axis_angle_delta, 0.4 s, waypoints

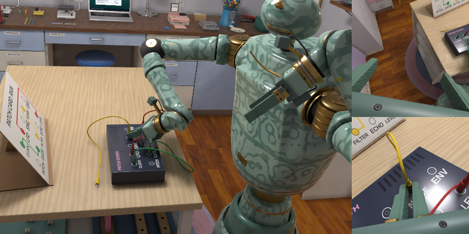R 457 -238 867, 57 -59 -57, -71 -70 1, 9. L 360 288 1227, 63 -27 -73, -62 -74 -26, 110. Base. Camera 838 908 1604, -38 -79 -48, -92 38 10

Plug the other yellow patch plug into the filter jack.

right position: 0.0 0.1 0.1; rotation: -0.85 -0.52 -0.11 0.2; gripper: 2.1
left position: 0.0 0.0 0.0; rotation: -0.79 0.61 -0.12 0.1
base: 0.0 0.0 0.0
